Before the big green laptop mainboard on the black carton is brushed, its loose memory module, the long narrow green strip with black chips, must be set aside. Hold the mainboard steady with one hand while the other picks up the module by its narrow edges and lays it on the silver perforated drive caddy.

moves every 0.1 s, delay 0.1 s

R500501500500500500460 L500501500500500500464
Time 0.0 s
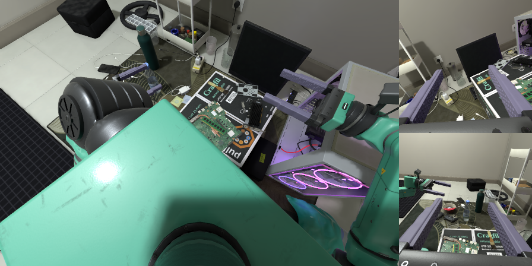C569 R545575310421510561561502579080e579600206 L461606345578507563560523423080e443597241

R499505499499500499460 L502503499500501501500
R498511499498501498460 L505505499500503502500
R497523500496502495500 L510510497499506505500
R496537500493502492500 L516516496498509508500
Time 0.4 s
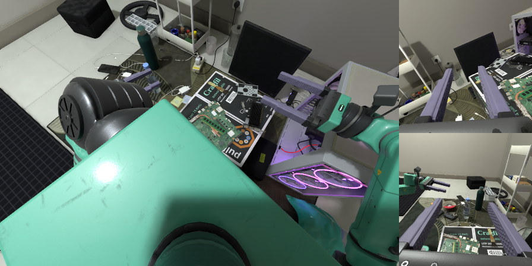C569 R544578309422513562562502578080e579600206 L462607344579509560557525421044e442597242

R494547499491503491460 L520520495497512510500
R492552498490503490486 L523522495497513511500
R490554497490503488500 L524524496497514512500
R490554497489504488500 L525524497496514512500
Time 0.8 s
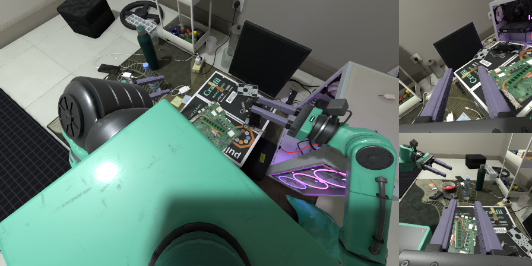C569 R541599309428533561566503575030e578600201 L472616342586524544537529412044e437596245

R488554495489504488500 L525523497496514512500
R487553494489504488500 L525522497497514513500
R485553493489504488500 L526521497497514512500
R484553492490504488500 L527521497497514512500
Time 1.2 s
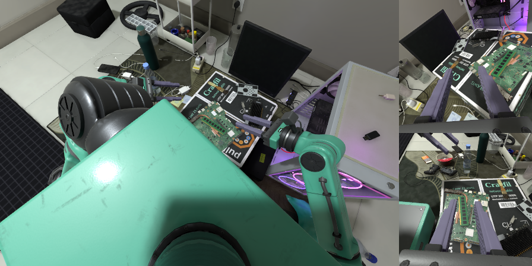C569 R535622307439554558571504571030e575602199 L483626341588542524512529405044e430596254

R482551490490504488500 L527520496497514512500
R479549489489504488500 L528519495497514512500
R479547490490503489500e471515505 L528519494497514512500
R482544493491503490500e460517504 L527518493497513512500
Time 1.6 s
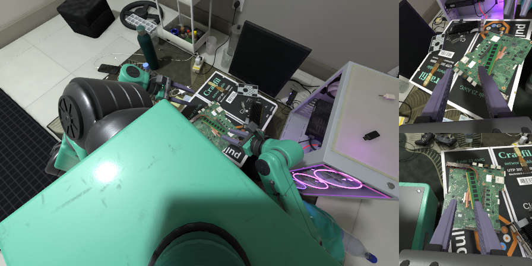C569 R527644303453573550575502566030e568607199 L495635339581558502486524404044e425595268

R487536495493503492500e460514504 L526518490497514512500
R492524497495502494500e470509503 L525518488497514512500
R496513499e482505502 L524518485497514512500
R499505499 L522517482497514512500
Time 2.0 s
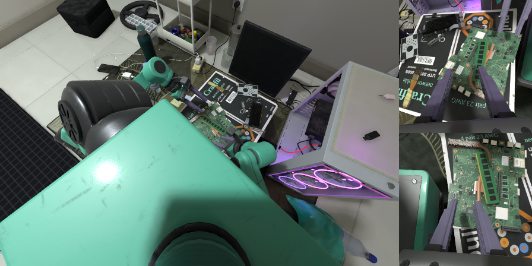C569 R522657301462581545577501564030e553613201 L506642335570570486465516408044e425595284

R501501500500500499500 L517518482497513511500
L511520483497512510500
L506518487498509508500
L503512492499506505500
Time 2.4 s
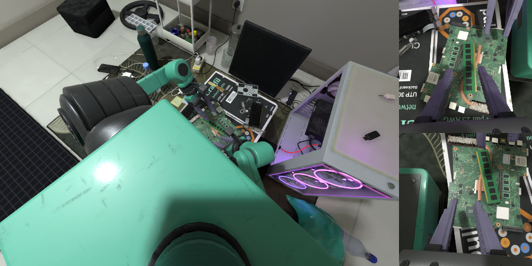C569 R521658301463582544577500564030e551613201 L514651327550580468444502417044e430595298

L502506496500504502500
hold
L500501499
hold
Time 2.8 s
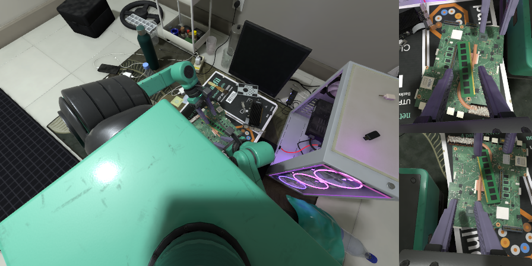C569 R521658301463582544577500564030e551613201 L514653326546582466440500420044e432595301

hold
hold
hold
R500502499 L501501499
